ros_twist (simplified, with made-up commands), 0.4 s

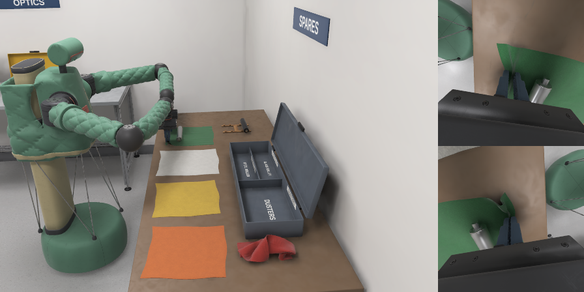R 607 -87 813, -1 0 -100, -100 -2 1, 2. L 604 69 813, 0 0 -100, 100 2 0, 12. Base. Camera 849 -2092 1686, 2 91 -42, 100 -3 -2

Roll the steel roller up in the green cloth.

right_twist: {linear: {x: 0.012, y: 0.000, z: 0.000}, angular: {x: -0.01, y: -0.01, z: 0.00}}
right_gripper: {position: 0.000}
left_twist: {linear: {x: 0.012, y: 0.001, z: 0.000}, angular: {x: -0.01, y: -0.01, z: 0.00}}
left_gripper: {position: 0.006}
cmd_vel: {linear: {x: 0.000, y: 0.000}, angular: {z: 0.000}}
